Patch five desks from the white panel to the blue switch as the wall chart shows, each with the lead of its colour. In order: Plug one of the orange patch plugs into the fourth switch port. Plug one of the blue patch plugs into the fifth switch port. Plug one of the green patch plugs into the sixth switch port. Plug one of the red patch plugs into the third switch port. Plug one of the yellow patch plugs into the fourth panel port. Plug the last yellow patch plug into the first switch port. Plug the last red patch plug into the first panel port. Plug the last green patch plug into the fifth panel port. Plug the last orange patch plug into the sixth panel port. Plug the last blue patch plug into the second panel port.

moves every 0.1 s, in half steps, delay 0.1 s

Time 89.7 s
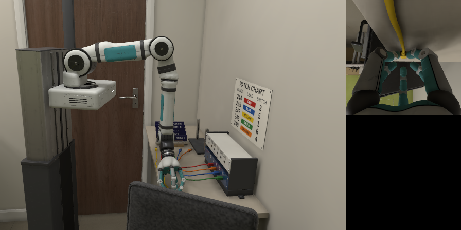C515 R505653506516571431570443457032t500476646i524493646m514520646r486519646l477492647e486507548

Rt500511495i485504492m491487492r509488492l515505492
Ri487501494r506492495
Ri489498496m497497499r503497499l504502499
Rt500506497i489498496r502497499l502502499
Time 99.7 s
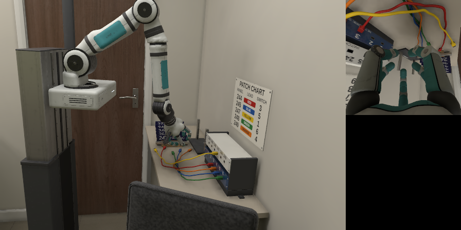C515 R513620576538578550472458586045t500469647i530490646m518524647r482525647l471490646e469472545

R452516562497464508500
R452514562495464508500
R452514562495464508500
R452514562495464508500
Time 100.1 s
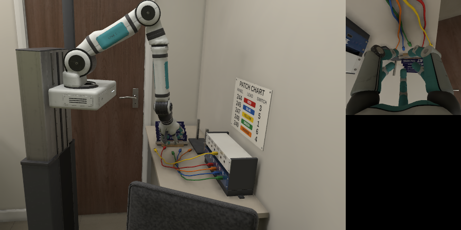C515 R502624589519581555452459577045t500469647i530490646m518524647r482525647l471490646e470473553

R452516562495464508500
R452516562493464507500
R454516562493464505500
R454520560493466505500
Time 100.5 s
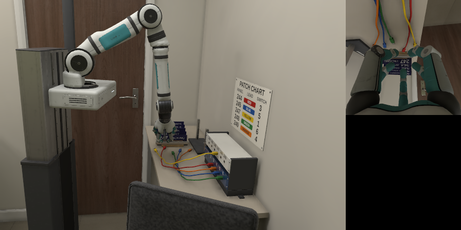C515 R492628603500584554436459564045t500469647i530490646m518524647r482525647l471490646e470476564

R461530550494472503500
R470538539496480502500
R482538524498488502500
R491528511
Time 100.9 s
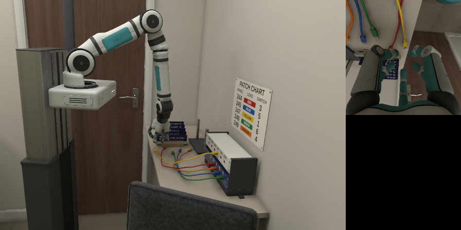C515 R483635614487586549424460552045t500469647i530490646m518524647r482525647l471490646e470481575

R496514502500498500500
R498504500
hold
R498500498
